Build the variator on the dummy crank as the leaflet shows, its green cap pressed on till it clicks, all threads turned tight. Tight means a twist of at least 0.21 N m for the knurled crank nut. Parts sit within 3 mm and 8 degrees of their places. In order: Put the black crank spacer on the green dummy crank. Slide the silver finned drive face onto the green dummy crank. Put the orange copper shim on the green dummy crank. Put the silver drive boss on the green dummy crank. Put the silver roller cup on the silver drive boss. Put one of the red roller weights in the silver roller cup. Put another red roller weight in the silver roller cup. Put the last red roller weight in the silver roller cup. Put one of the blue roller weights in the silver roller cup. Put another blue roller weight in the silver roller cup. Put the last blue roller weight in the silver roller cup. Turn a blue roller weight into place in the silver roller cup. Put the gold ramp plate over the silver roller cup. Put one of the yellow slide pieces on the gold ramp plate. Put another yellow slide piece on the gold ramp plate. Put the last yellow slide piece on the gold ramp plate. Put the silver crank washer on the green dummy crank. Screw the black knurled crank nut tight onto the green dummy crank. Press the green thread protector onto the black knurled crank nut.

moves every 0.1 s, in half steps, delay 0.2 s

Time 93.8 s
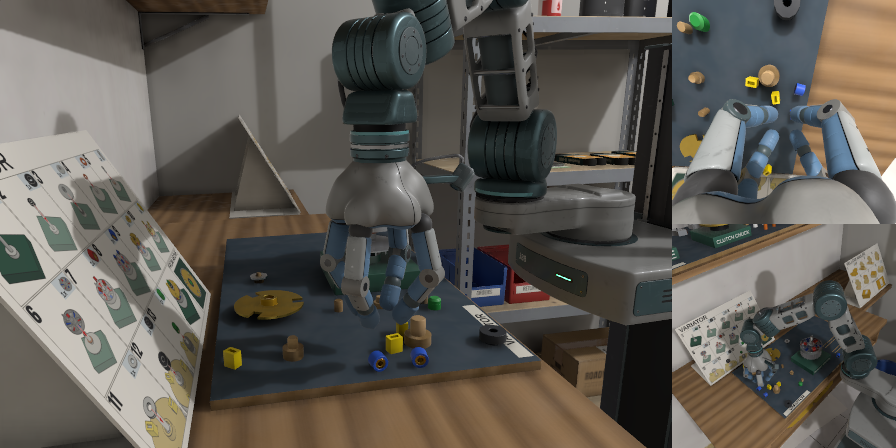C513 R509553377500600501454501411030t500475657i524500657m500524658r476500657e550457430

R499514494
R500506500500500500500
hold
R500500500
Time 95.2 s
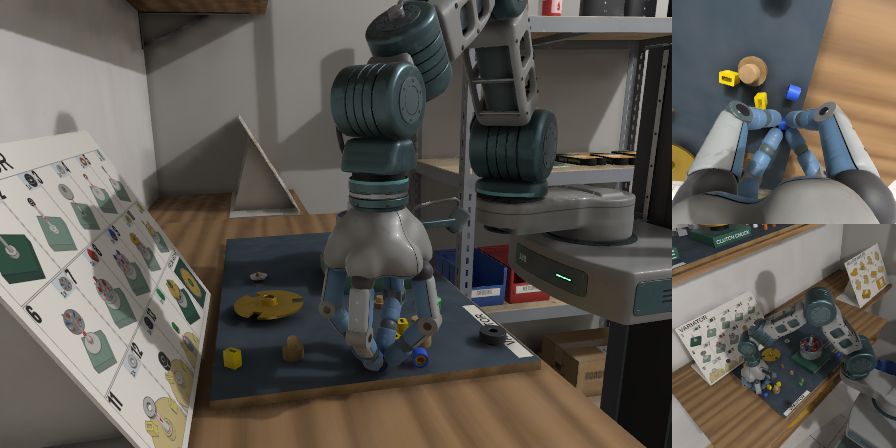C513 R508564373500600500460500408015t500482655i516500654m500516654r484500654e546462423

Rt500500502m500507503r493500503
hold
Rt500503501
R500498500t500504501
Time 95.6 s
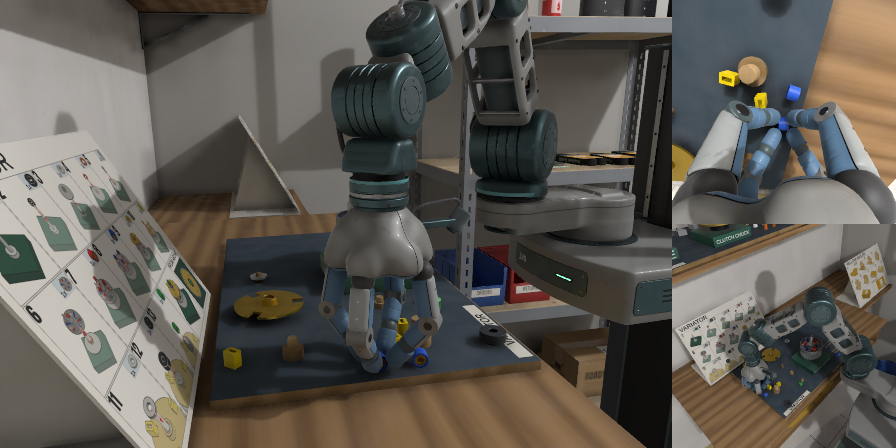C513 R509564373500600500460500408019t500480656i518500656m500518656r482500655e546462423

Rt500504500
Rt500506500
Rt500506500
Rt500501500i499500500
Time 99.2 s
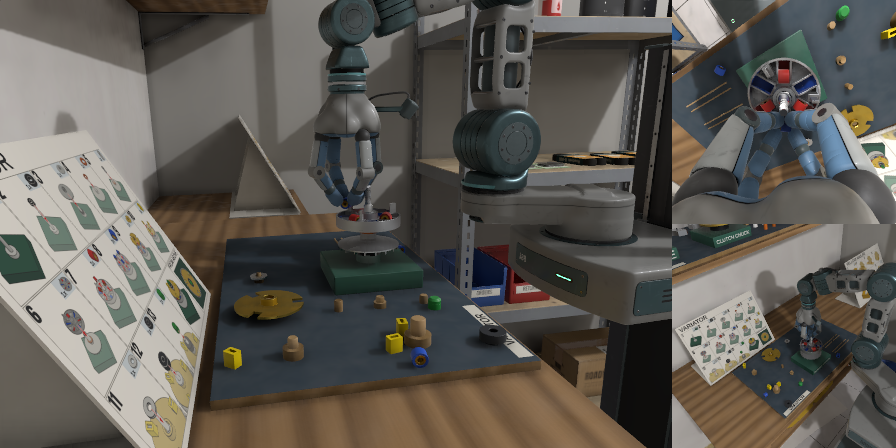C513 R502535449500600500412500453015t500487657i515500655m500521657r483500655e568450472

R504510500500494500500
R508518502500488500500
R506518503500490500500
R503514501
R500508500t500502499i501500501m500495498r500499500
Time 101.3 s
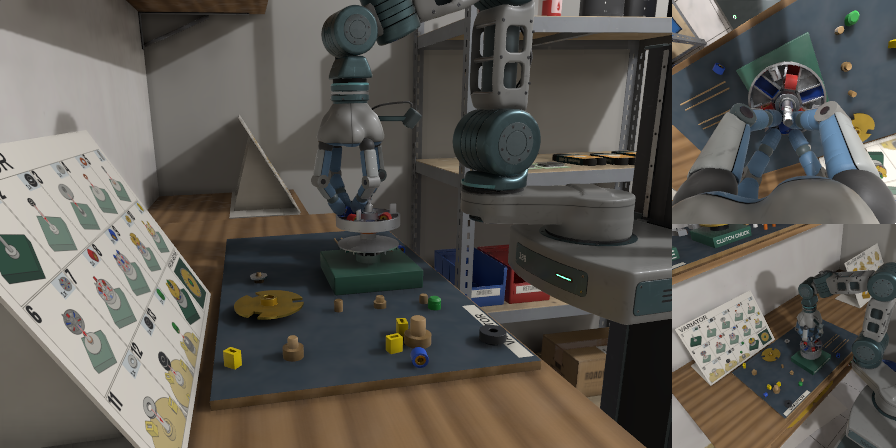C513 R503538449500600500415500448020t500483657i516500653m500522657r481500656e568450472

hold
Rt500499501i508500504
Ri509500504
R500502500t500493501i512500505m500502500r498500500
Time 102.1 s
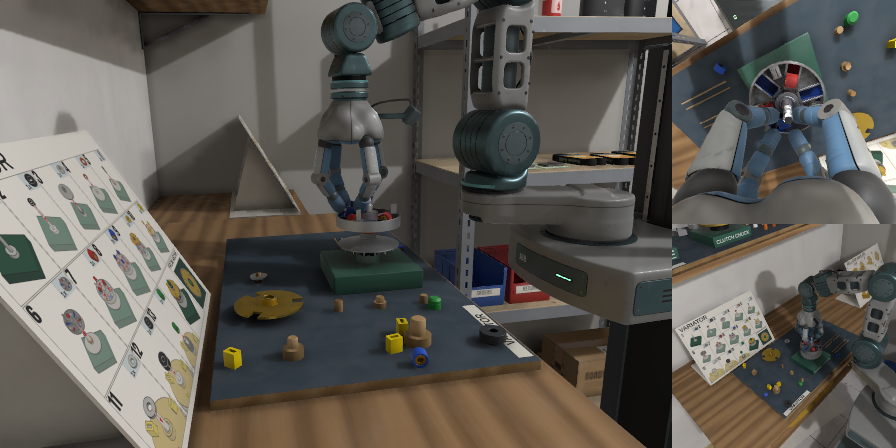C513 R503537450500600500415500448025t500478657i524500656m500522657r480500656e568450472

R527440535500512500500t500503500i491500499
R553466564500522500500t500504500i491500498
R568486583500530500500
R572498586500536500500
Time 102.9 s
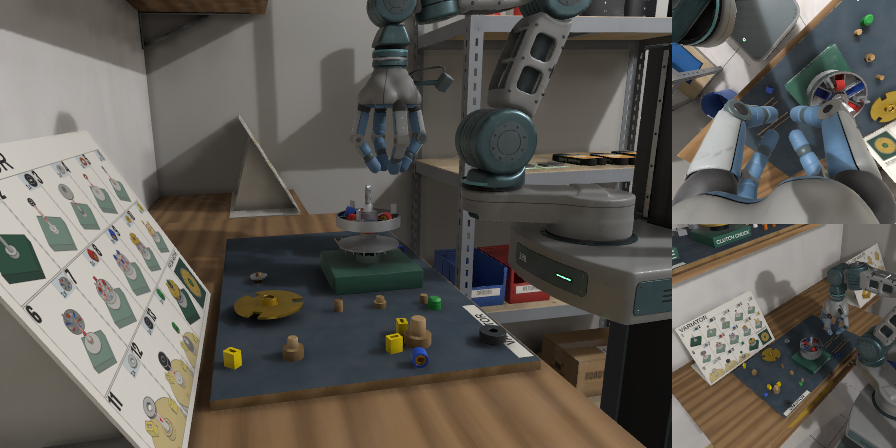C513 R522526472499600499402499478029t500476658i524500657m500524657r476500657e592455481

R507584508502530499500
R502560503500520500500e478488533
R498546501500514500500e468482569
R499544503500512500500e463480565
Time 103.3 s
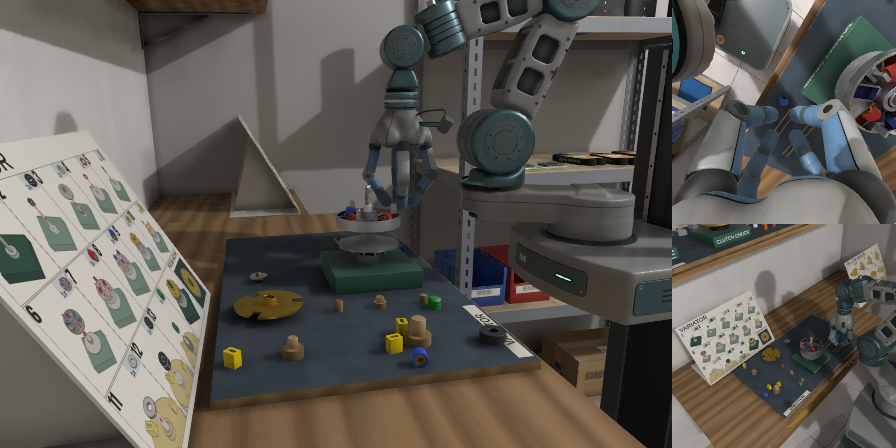C513 R526543477500600500400500504029t500476657i524500657m500524657r476500657e595456480

R499544498500510500500e463482544
R501546497498510501500e463486528
R502540499498508501500e469492518
R502526499e480496509
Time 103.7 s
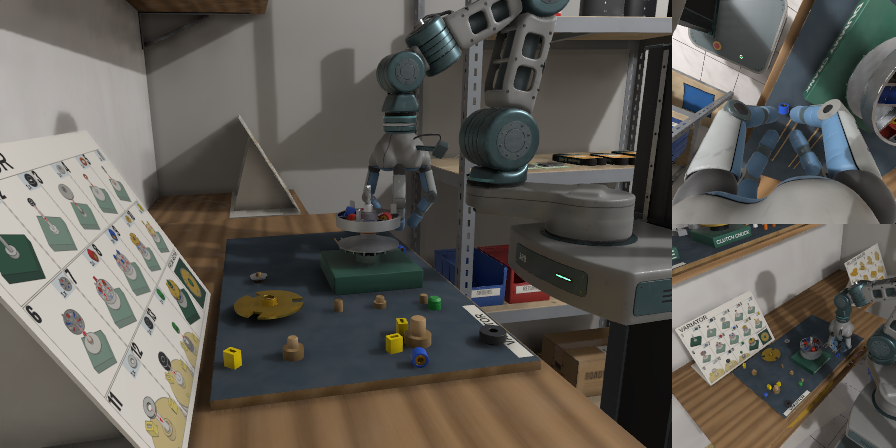C513 R526553477500600500401500512029t500476657i524500657m500524657r476500657e587452492

R500512500e491498505
R500504500
hold
hold
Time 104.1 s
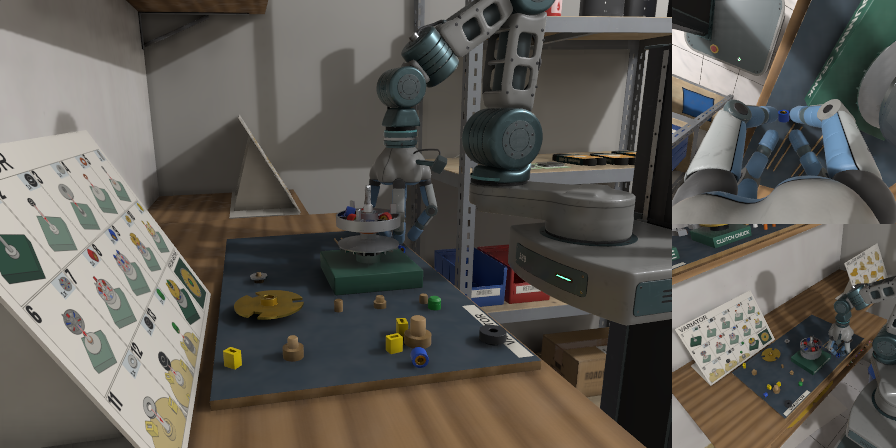C513 R526558477500600500401500515029t500476657i524500657m500524657r476500657e582451494

hold
hold
R500514500t500502499i498500499m500499499r501500499
R500526500500502500500t500504498i494500498m500495498r505500498e477498499
R500528500t500501500i499500500m500499500r501500500e476498502
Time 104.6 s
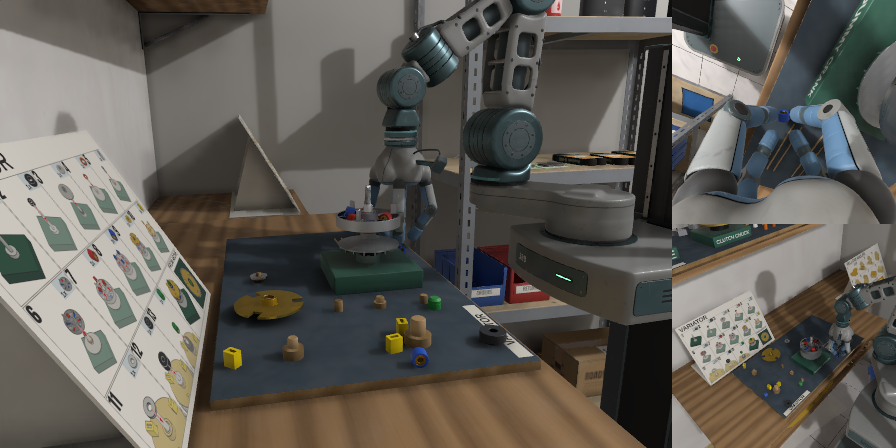C513 R526558477500600500401500515029t500476657i524500657m500524657r476500657e582451494

R500522500t500503499i496500498m500496498r504500498e480498502
R502514499i497500499m500497499r503500499
hold
hold
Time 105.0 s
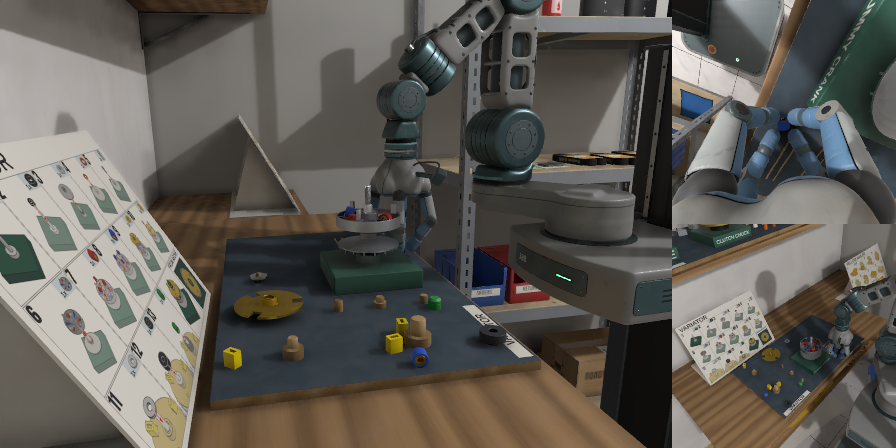C513 R526563477500600500401500516023t500479656i519500655m500521656r479500656e578450494

Rm500499500r501500500
Ri501500501
hold
Rt500501500i500500501m500499500r501500500
hold
Ri499500500
Rt500501500m500498500r502500500
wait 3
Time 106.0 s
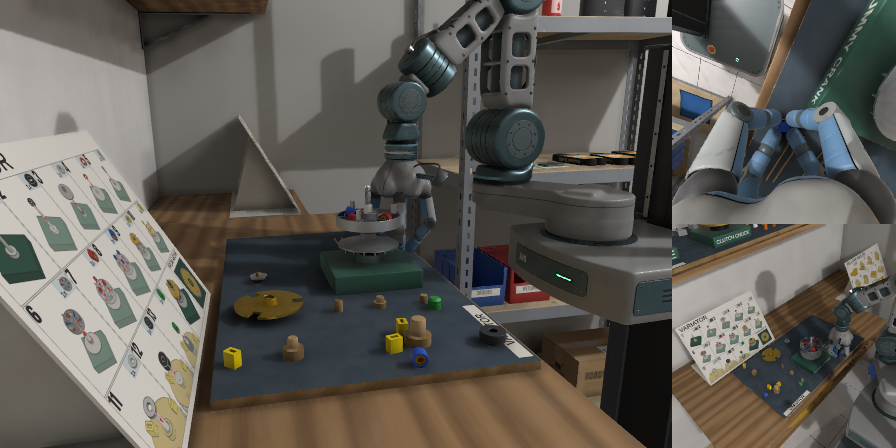C513 R526564477500600500401500516018t500481656i517500655m500518655r482500655e577450494

hold
R500498500
R500484500
R498464497t500501500i499500500m500498499r502500499e523500517
R494436485r502500499e529500523
R489414472i499500500e529500518
R483402457t500501501i500500502m500500502r500500502
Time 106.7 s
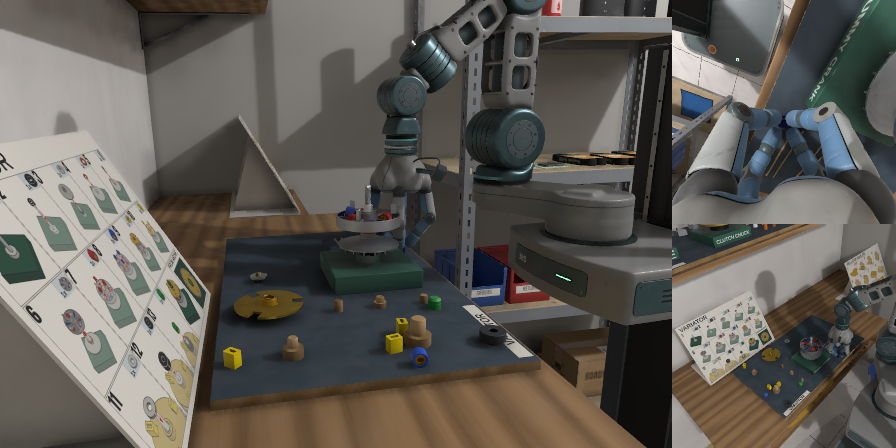C513 R526560477500600500401500516016t500482656i517500655m500517655r483500655e580450496

R478404446i500500502
R472422431t500502501i499500502m500500502r500500502
R469446421t500503501i497500501m500497501r503500501
R471476429t500504501i496500501m500496501r504500501
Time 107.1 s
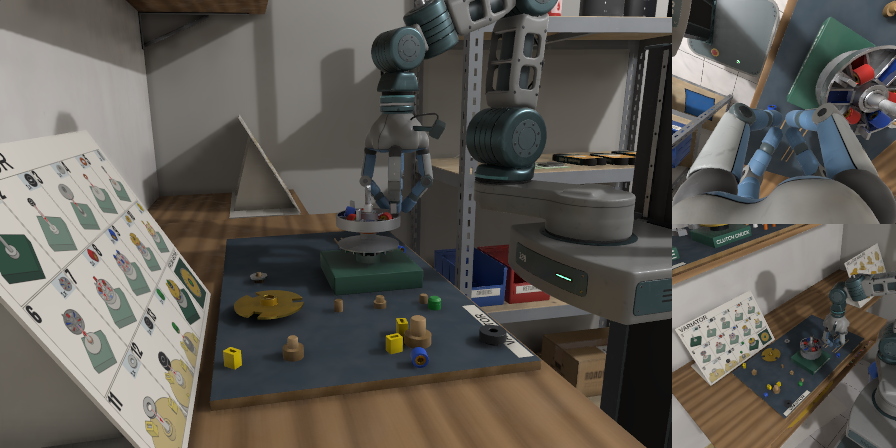C513 R523540468499600500401500516015t500483657i517500657m500517656r484500656e584450498

R483496459t500504500i495500500m500496500r504500500
Rt500505500i494500500m500495500r505500500
Rt500505500i494500500m500494500r505500500
Rt500501500i499500500m500499500r501500500
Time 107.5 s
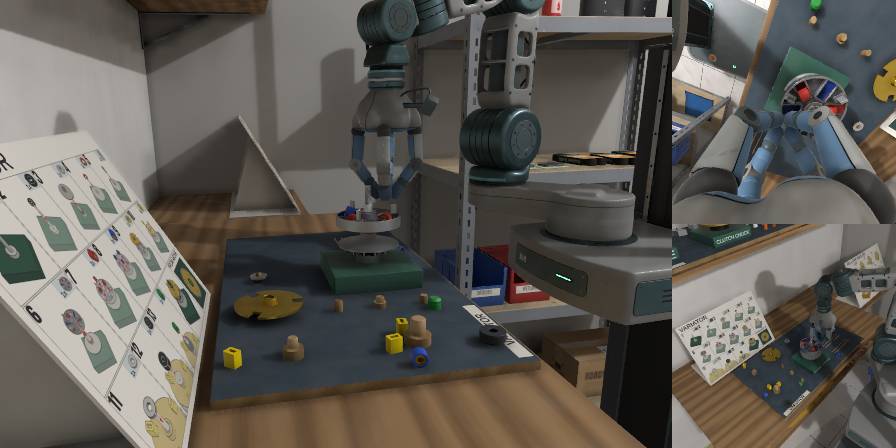C513 R518533455500600500401500516009t500486658i514500658m500514658r486500658e577450492

Rt500486500i513500499m500512499r488500499
hold
Rt500489499m500511499r489500499
hold
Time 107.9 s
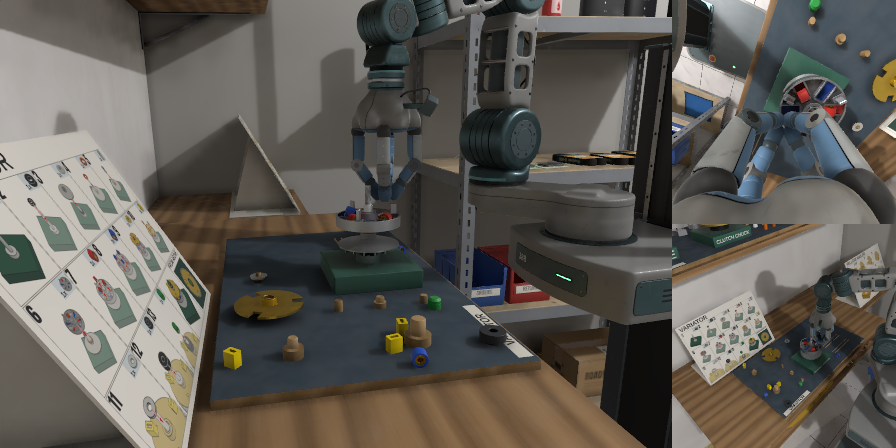C513 R518534455500600500401500516009t500486658i513500659m500514658r486500658e577450492

hold
hold
hold
hold
hold
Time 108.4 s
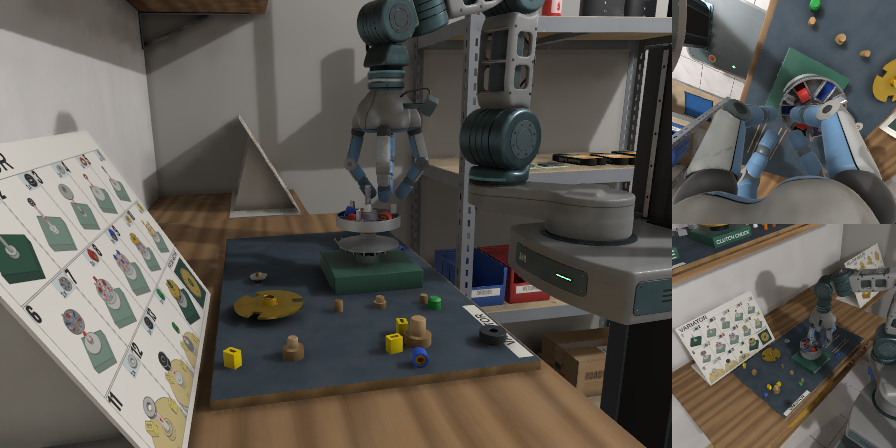C513 R518534455500600500401500516031t500475657i524500658m500525657r475500657e577450492

R500482500t500501500m500499500r501500500
R500466496
R501454469500504500500
R500454440500508500500
R502472409502512499500
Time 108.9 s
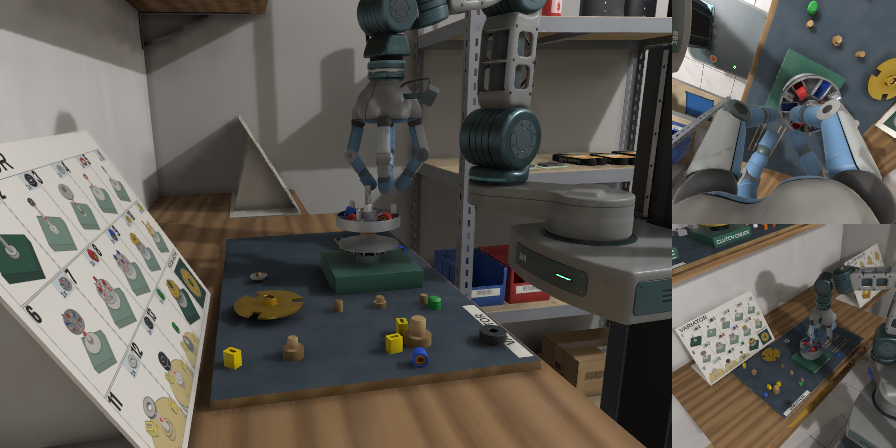C513 R518529454500600500401500516029t500476657i525500658m500524657r476500657e578450492

R503496392502518499500
R504518385500522500500
R502532386498524501500
R503544392498526501500
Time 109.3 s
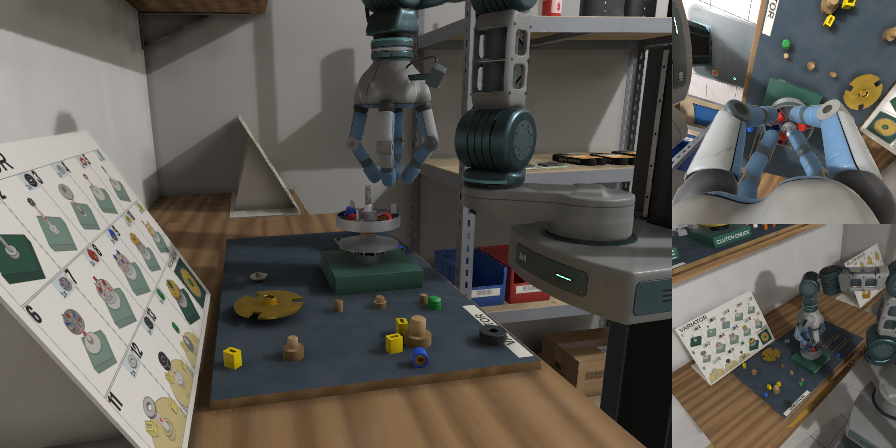C513 R518525434500600501404500527029t500476657i525500658m500524657r476500657e572450485

R503554395498528501500
R504558397498528501500
R504558397497526499500
R504558397497526499500
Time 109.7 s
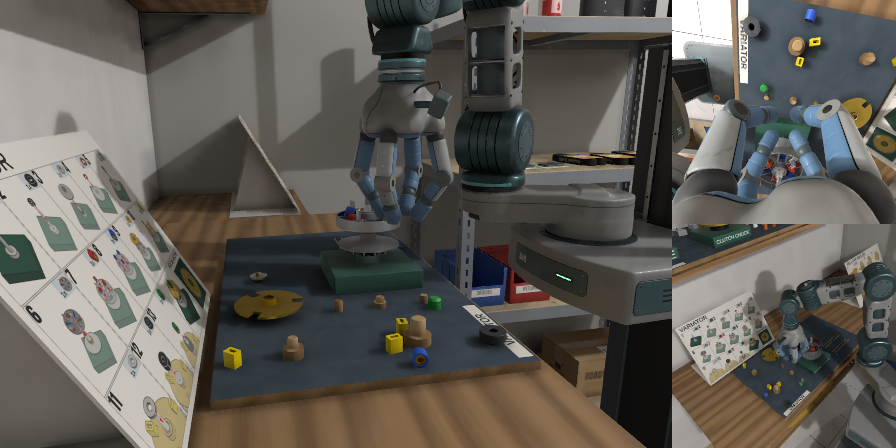C513 R519534411500600501411500545029t500476657i525500658m500524657r476500657e562451469

R502558398498524501500
R502558402498522501500e469530414
R502556409498518501500
R500548431498512501500
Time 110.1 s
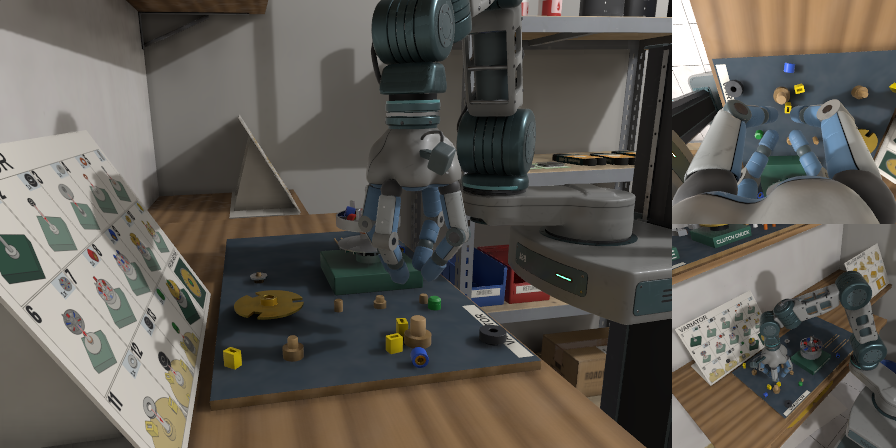C513 R520547389500600501421500561029t500476657i525500658m500524657r476500657e555454449

R502538451498506501500
R500526475498504501500
R498516492
R499508498
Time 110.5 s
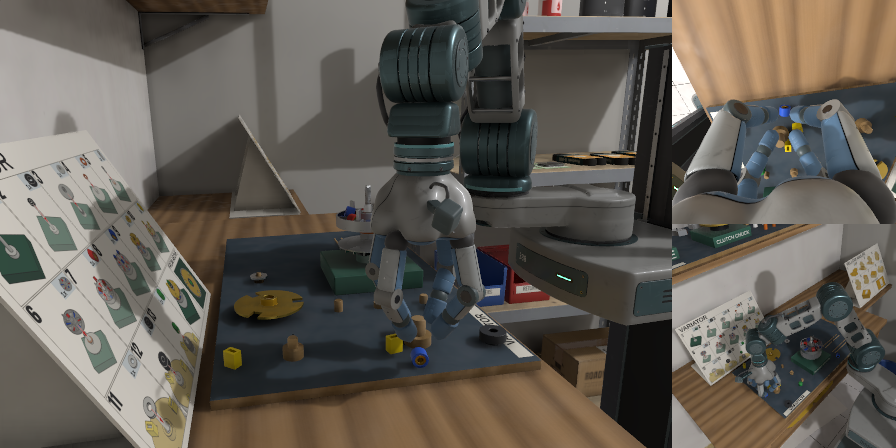C513 R520556376500600501426500567029t500476657i525500658m500524657r476500657e550460434

hold
hold
hold
R500500500
hold
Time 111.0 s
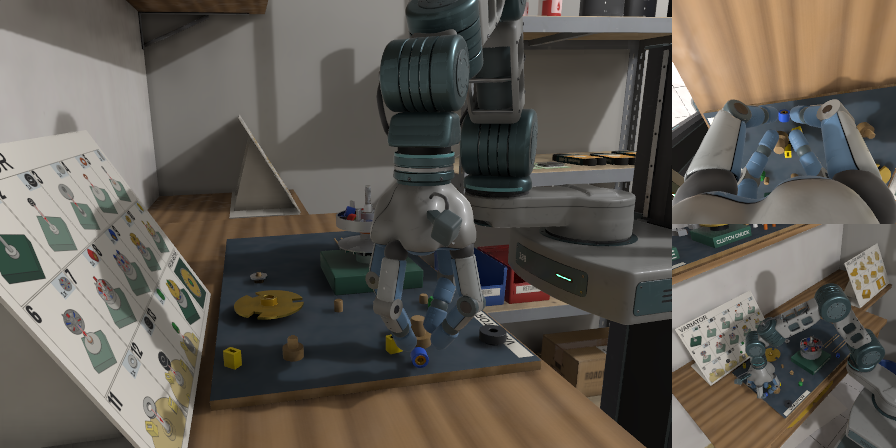C513 R520558375500600500426500568029t500476657i525500658m500524657r476500657e550461433

hold
R500512500500504500500t500502499i495500498m500496499r503500499
R500526500500508500500t500508496i486500493m500487494r513500494
R499530498t500503499i494500498m500495498r505500498
R500524500t500509496i486500493m500487493r514500493
R498512501t500513493i481500489m500481489r519500489
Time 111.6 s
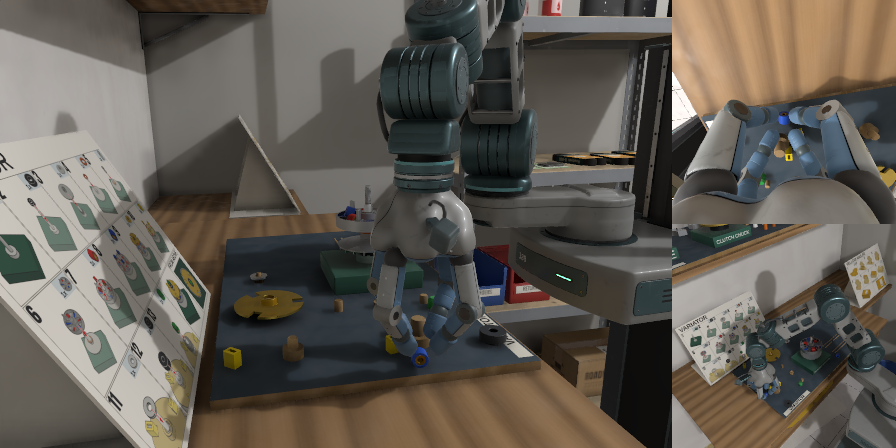C513 R520560375500600500428500570023t500479656i520500656m500520656r480500656e549462432

Rt500513494
R500504500t500504499i492500496m500492496r508500496
Rt500498501i497500499m500498499r503500499
Rt500495503i502500502m500503502r498500502
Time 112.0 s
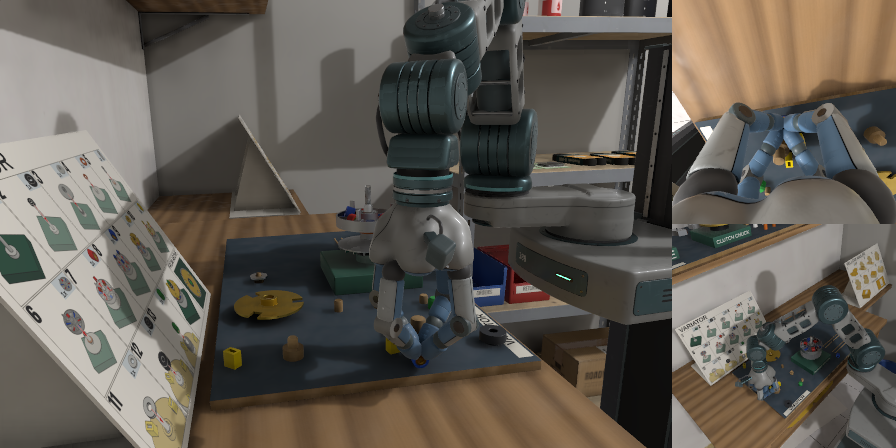C513 R520563375500600500429500570004t500488652i511500652m500510651r489500652e549462431

Rt500493503i505500503m500505503r495500503
Ri504500502
Rt500499501i502500501m500502501r497500502
R498502501r498500502
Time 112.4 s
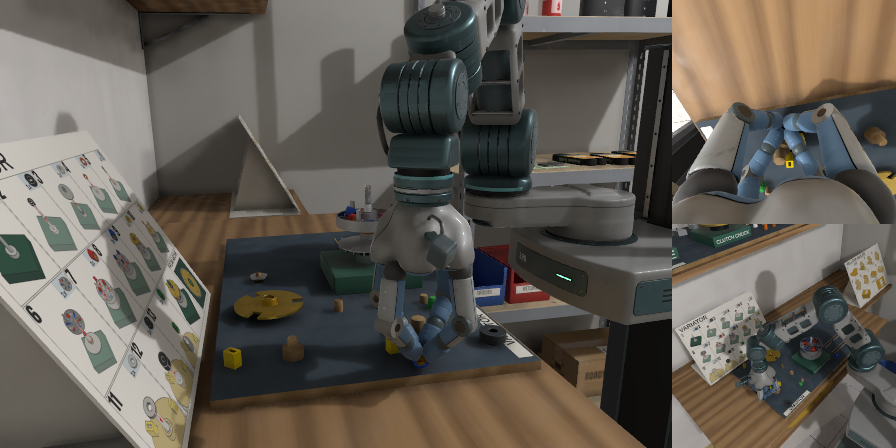C513 R520563375500600500429500570010t500484654i512500653m500513653r488500652e549462431

R499488503m500500501
R498468508500498500500
R497446536500490500500
R497430568500480500500
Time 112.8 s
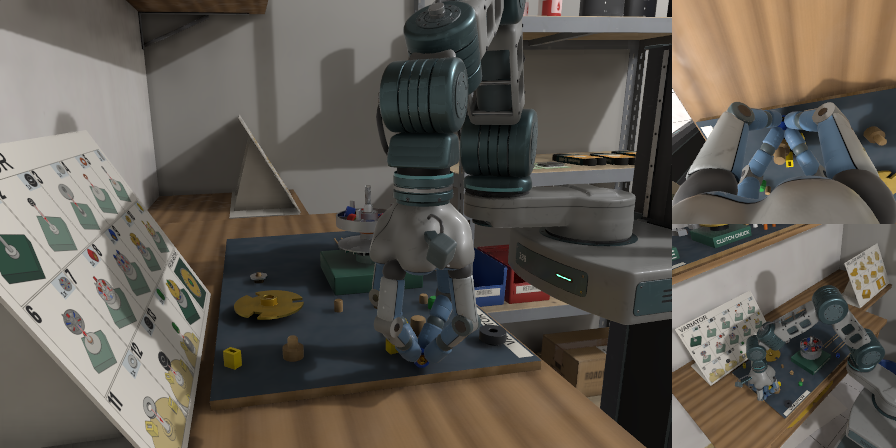C513 R520562375500600500429500570013t500483655i514500654m500514654r486500654e549462431

R497428592500472500500t500500502i502500503m500501503r498500503
R495430600500466500500r499500503
R495432601500460500500t500501502i501500503m500500503
R495430604502458499500t500504501i498500502m500497501r503500501
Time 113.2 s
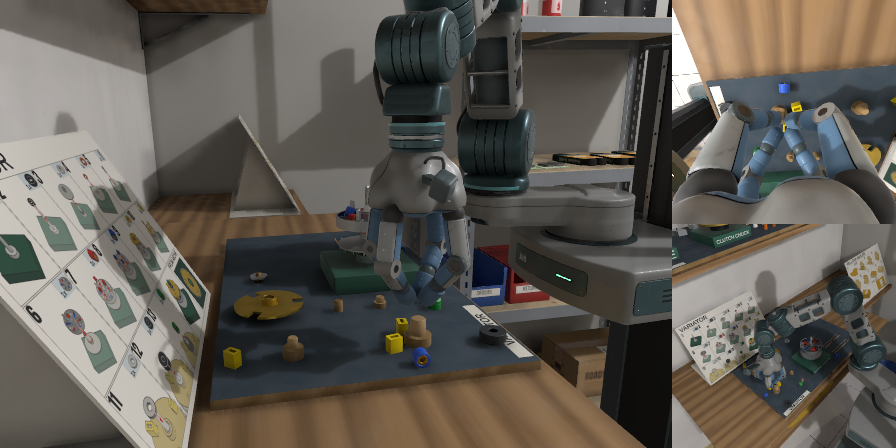C513 R519551385500600500422500562012t500483655i515500654m500514655r485500655e553456445

R497438592502462499500t500505500i497500501m500495500r504500500
R498466549t500505500i495500500m500494500r505500500
R499492514502494499500t500506500i494500500m500495500r505500500
Rt500505500i494500500m500494500r505500500
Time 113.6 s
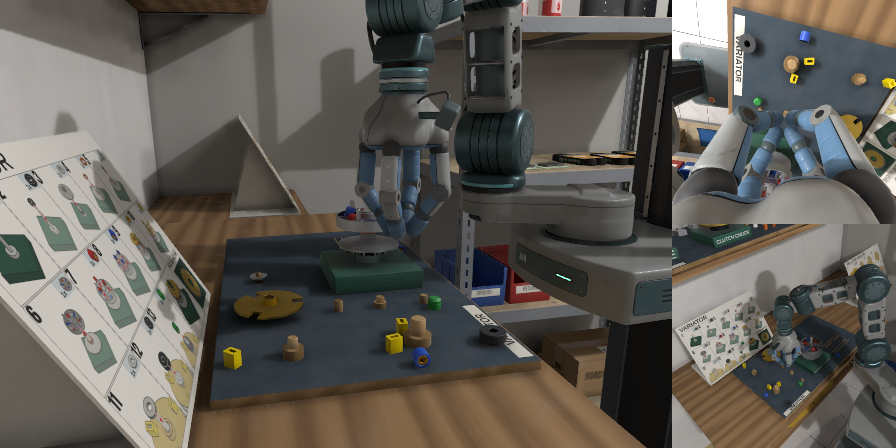C513 R518535408499600499406500535008t500486658i515500658m500513658r486500658e560451465

Rt500506499i494500499r506500499
Rt500504498i495500498m500495498r505500498
Rt500502498i497500497m500497497r503500497
Rt500495499i503500498m500504498r497500498
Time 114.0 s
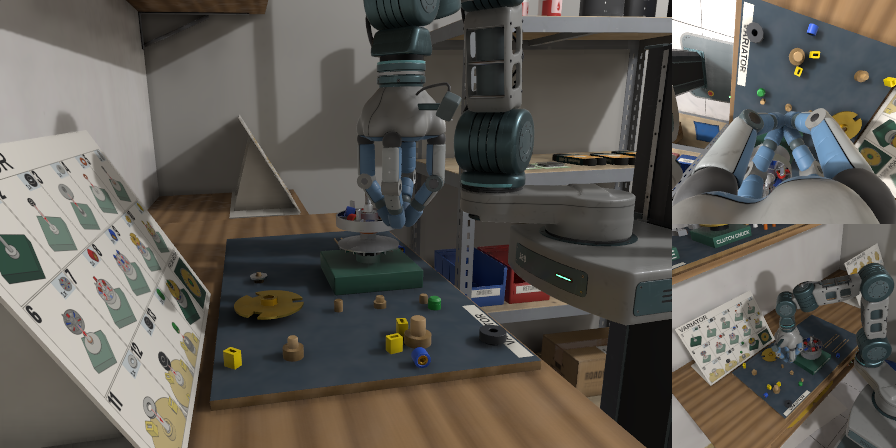C513 R518534410500600499405500533002t500489659i512500659m500511660r488500659e561451466

Rt500488500i510500499m500511499r490500499
Rt500486500i512500499m500513499r488500499
Rt500490500
Rt500496499
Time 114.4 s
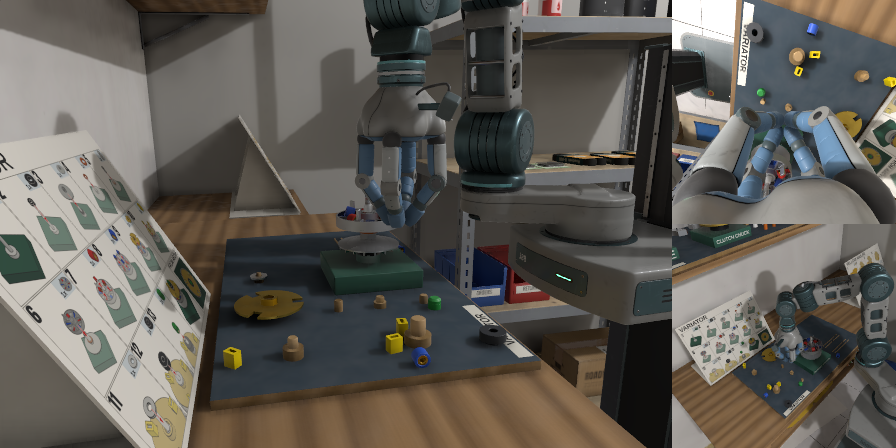C513 R518534410500600500406500533010t500485658i515500658m500514658r485500658e561451466

Ri502500500
hold
hold
hold
hold
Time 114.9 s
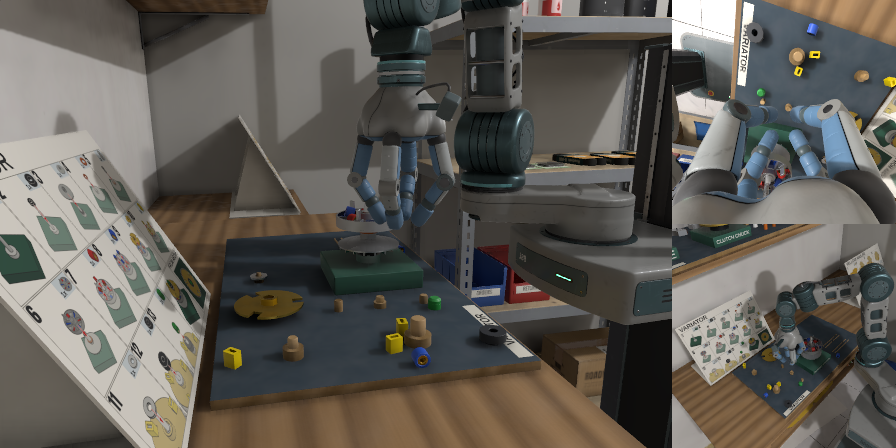C513 R518534410500600500406500533029t500476657i524500657m500524658r476500657e561451466

hold
R500508488r501500500
R502518471500504500500
R503532445500510500500
R505544424500518500500
R507554411500524500500
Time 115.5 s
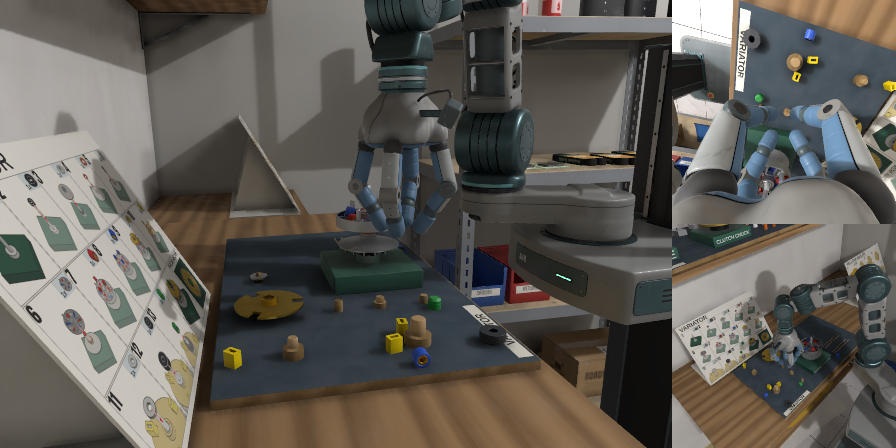C513 R518535407500600500406500534030t500476657i524500657m500524658r476500657e560451464

R505556407500528500500
R505554412500528500500
R505550419498524501500
R505544440498516501500
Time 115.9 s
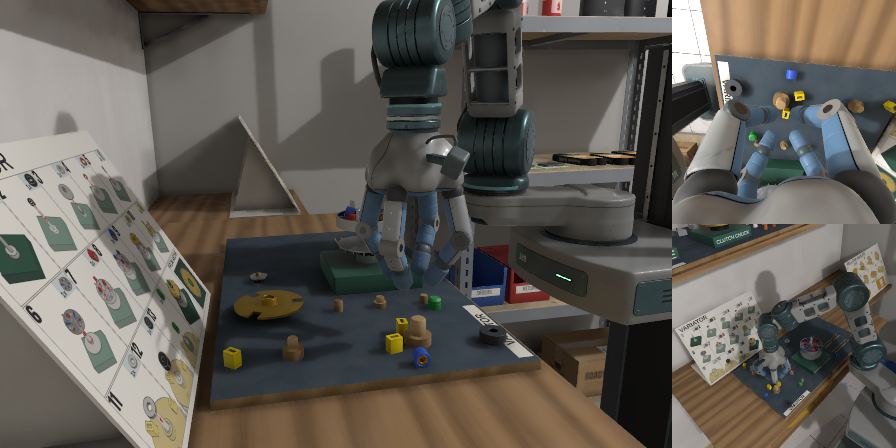C513 R520548387501600501414500551030t500476657i524500657m500524658r476500657e554455447

R502534460498508501500
R500524479498504501500
R501516493
hold
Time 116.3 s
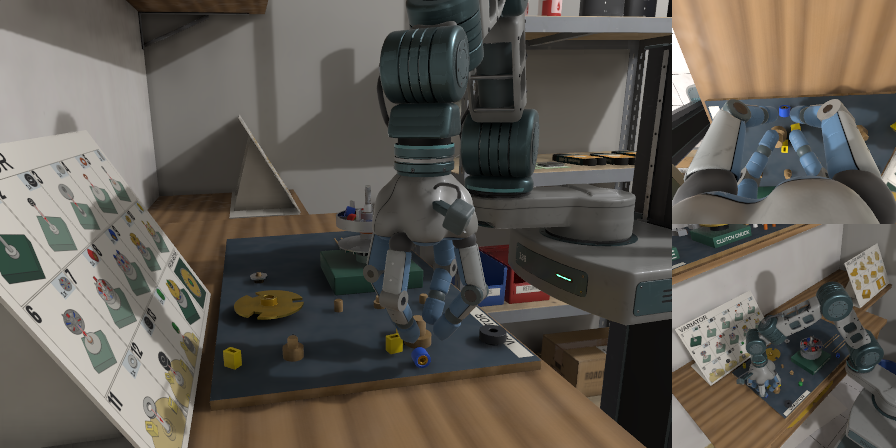C513 R520556376500600501420500559030t500476657i524500657m500524658r476500657e551459433

hold
hold
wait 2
R500512500500502500500t500502499i497500499m500497499r502500499
R499526498500504500500t500507498i489500496m500489496r510500496
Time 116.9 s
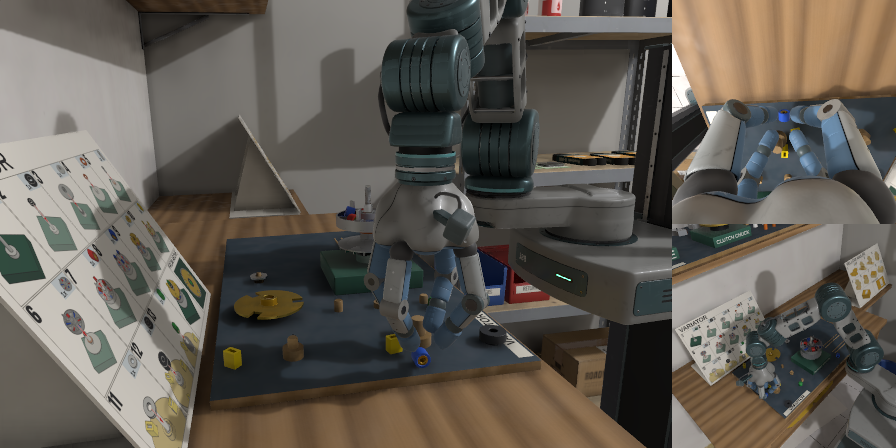C513 R520558375500600500420500560030t500476657i524500657m500524658r476500657e550460432

R499530498t500502499i496500498m500496498r504500498
R500524500t500507497i489500495m500489495r511500495
R501514502t500500501i500500501m500500501r499500500
Rt500504499i494500498m500493498r506500498
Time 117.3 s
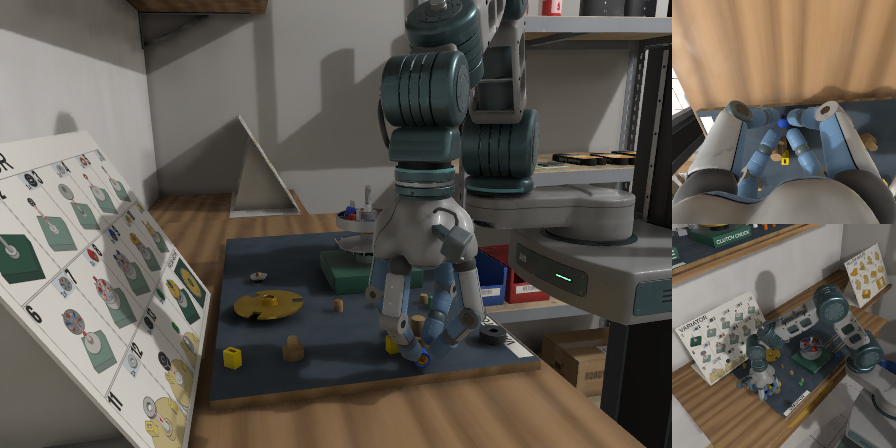C513 R520562375500600500421500561019t500480656i518500655m500518655r482500655e549461430

Rt500500501i499500500m500499500r500500501
hold
hold
hold
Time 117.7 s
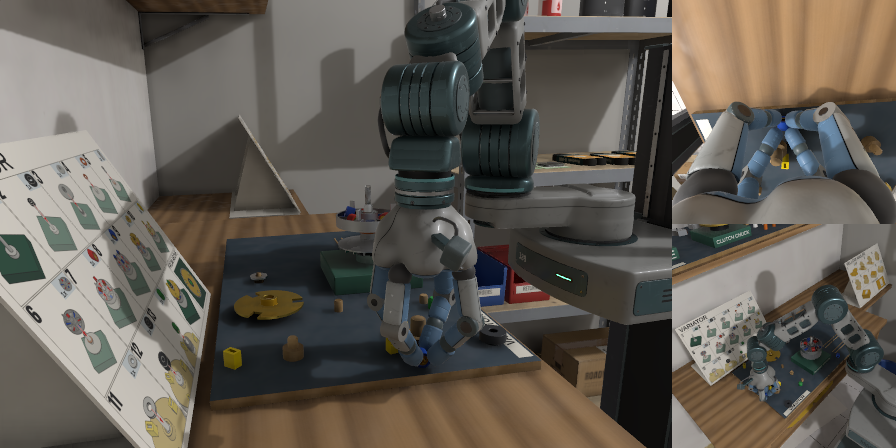C513 R520563375500600500421500561014t500482656i516500655m500515655r484500654e549462430

hold
Ri500500501
R500500500t500499500
R499484503m500500501r499500500
R499464507
R497444536500496500500t500501500i498500499m500499500r501500500
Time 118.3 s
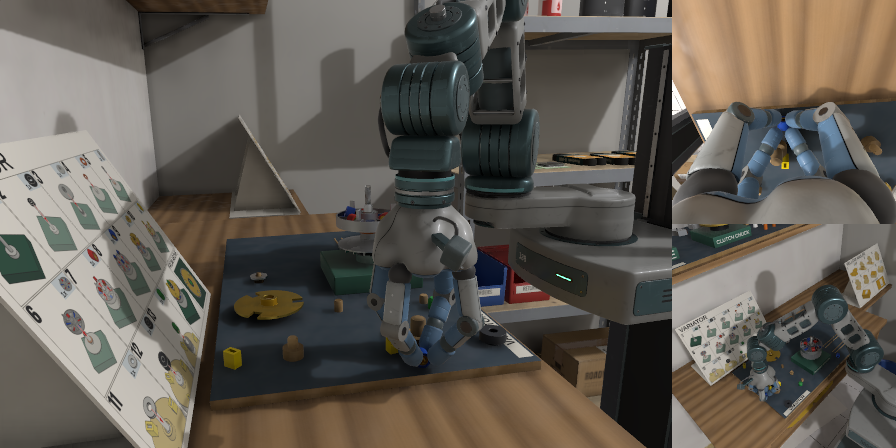C513 R520563375500600500421500561015t500482656i516500655m500516655r484500655e549462430

R497432568500490500500
R495428593500486500500t500502501i499500502m500499502r499500503
R495428600502484499500r499500502
R495430601502480499500t500502501r500500502
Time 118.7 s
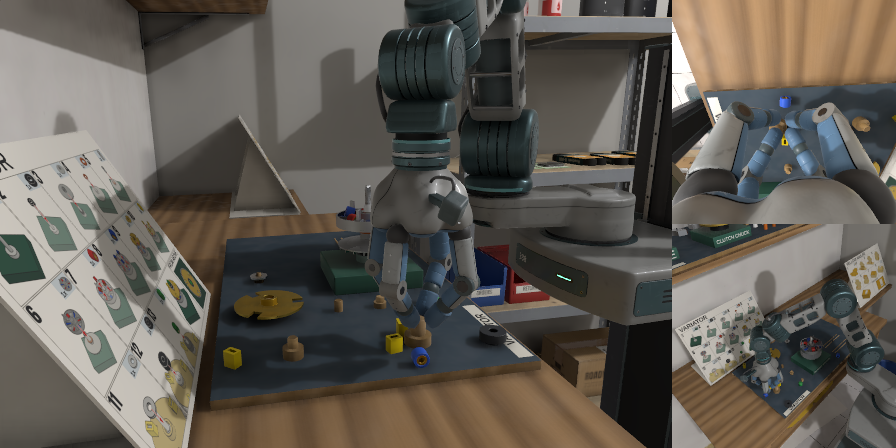C513 R520553382500600500419500559015t500482656i515500655m500515655r484500655e552457440

R495432604502478499500t500504501i497500501m500497501r503500501
R496436599502478499500i495500500m500496500
R497460559t500505500i495500500m500495500r504500500
R499486519502496499500t500506500i495500500m500495500r505500500
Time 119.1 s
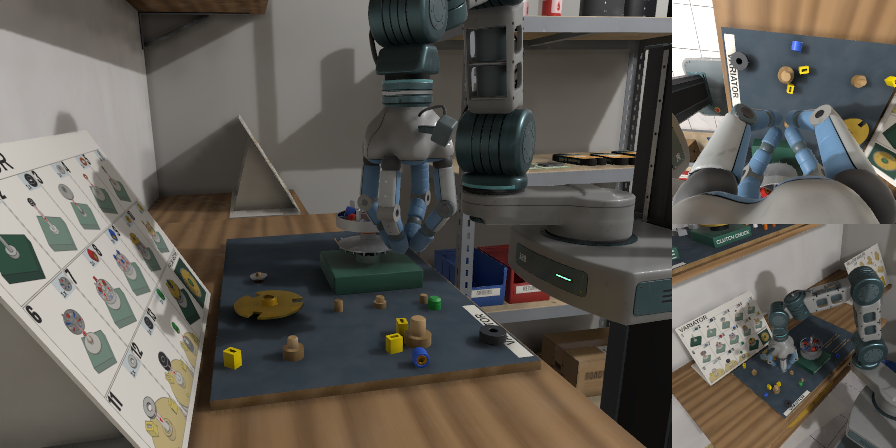C513 R519540401500600499413500549013t500483657i515500657m500515657r483500657e559451460

R499500498t500506500i494500500m500495500r505500500
R500500500500500500500t500500499i501500500m500501500r498500500
Rt500486500i513500499m500513499r488500500
Ri513500498r488500499
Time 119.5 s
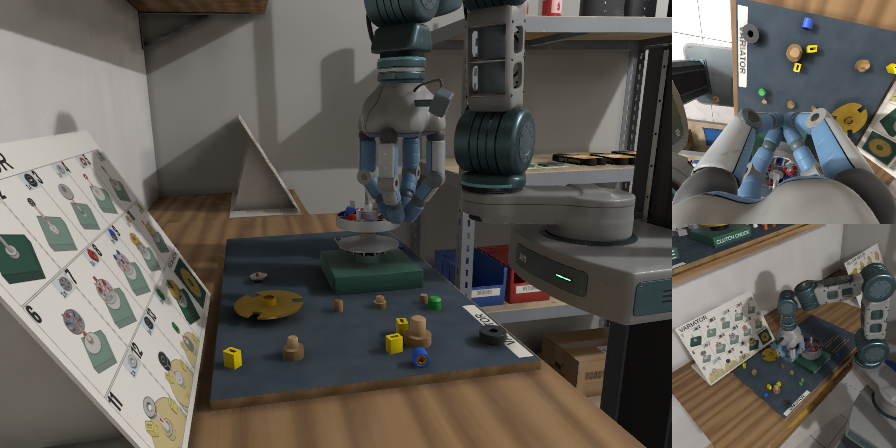C513 R518533411500600500409500542004t500489659i512500659m500511659r487500658e562451467

Rt500490500
Rt500497499
Rr499500500
hold
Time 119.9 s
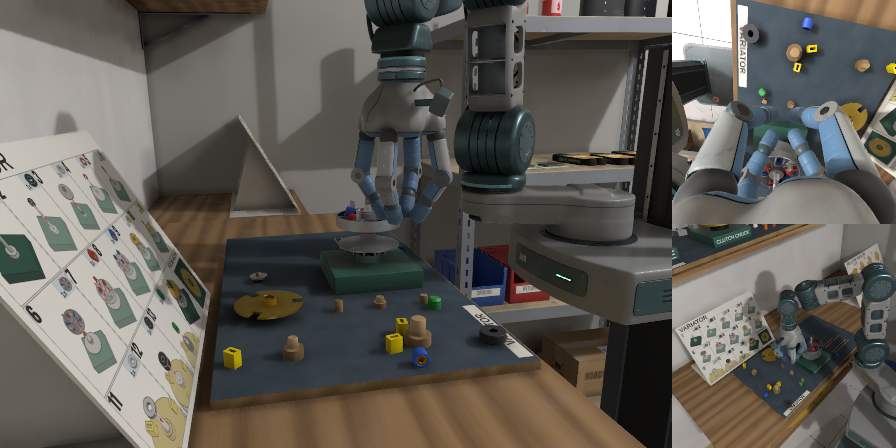C513 R518533412500600499409500542028t500476658i523500658m500522658r477500658e562451467

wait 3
R501508486
R501518469500502500500
R501534442500508500500
R504548422500514500500
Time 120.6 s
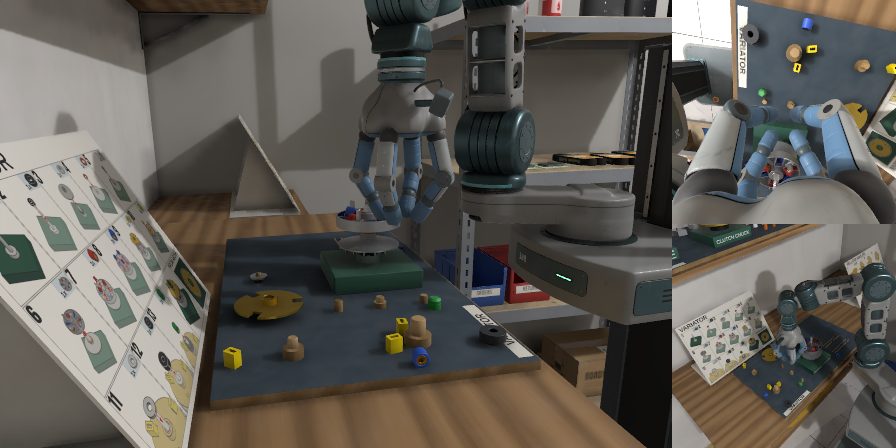C513 R518533411500600499409500542029t500476657i524500657m500524658r476500658e562451466

R505556407500518500500
R505558403500520500500
R505556407500518500500
R503554416498516501500
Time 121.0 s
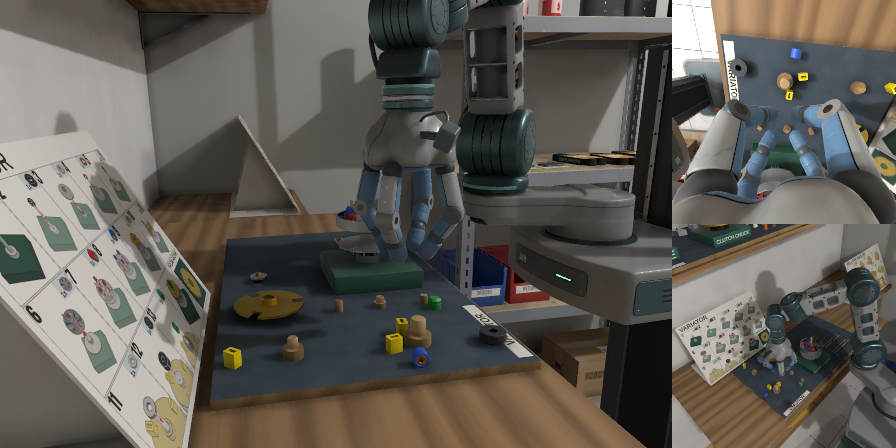C513 R519542395500600500413500550029t500476657i524500657m500524658r476500658e556453452

R502546435498512501500
R502538455498508501500
R501526477
R501516493
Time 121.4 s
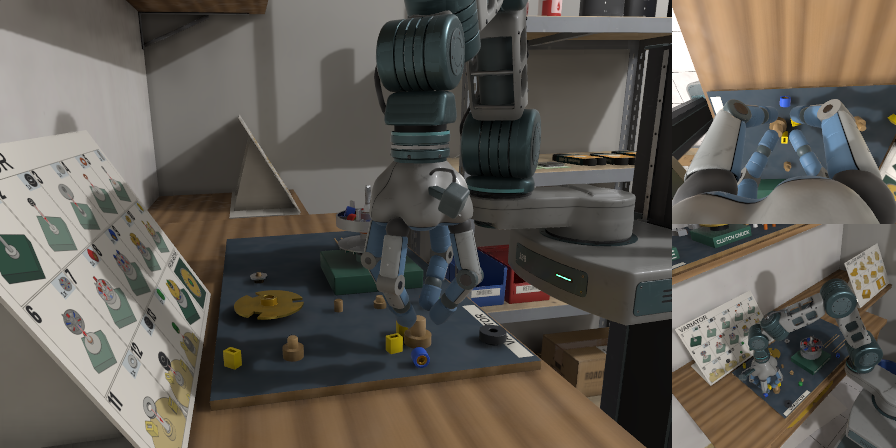C513 R520554378501600501420500560029t500476657i524500657m500524658r476500658e551458435

hold
hold
hold
R500500500
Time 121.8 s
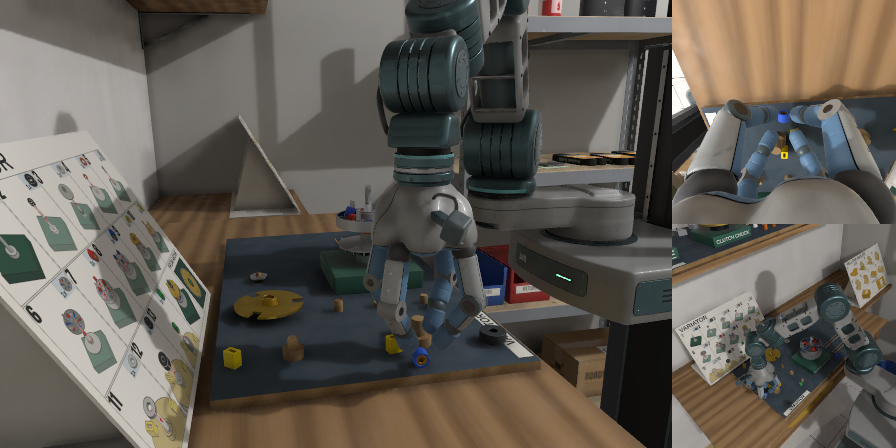C513 R520558375500600500421500561029t500476657i524500657m500524658r476500658e551459431

hold
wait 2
R500512500t500502499i497500499m500496499r504500499
R500524500t500509496i487500494m500486494r514500494
R500528500t500503499i496500498m500495498r505500498
